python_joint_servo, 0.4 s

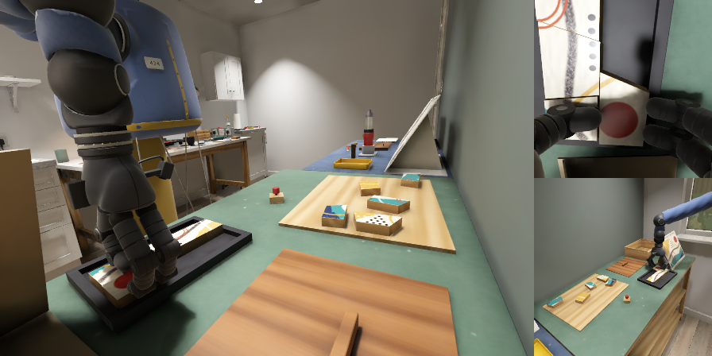R joints 98 73 -118 106 -70 -4 134, 616 -579 33, 0 0 -100, 98 -21 0, 42, tips 0 -33 159, 15 31 160, -15 31 160. Torso joints 732. Camera 929 -769 242, -43 87 -25, 90 42 -7
arm.servo_j([1.703, 1.281, -2.054, 1.856, -1.219, -0.069, 2.333])
arm.gripper.move(0.042)
arm.move_thumb(0.000, -0.033, 0.159)
arm.move_index(0.015, 0.031, 0.160)
arm.move_middle(-0.015, 0.031, 0.160)
torso.move(0.732)

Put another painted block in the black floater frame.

arm.gripper.move(0.049)
arm.move_thumb(0.000, -0.037, 0.159)
arm.move_index(0.015, 0.034, 0.161)
arm.move_middle(-0.015, 0.034, 0.161)
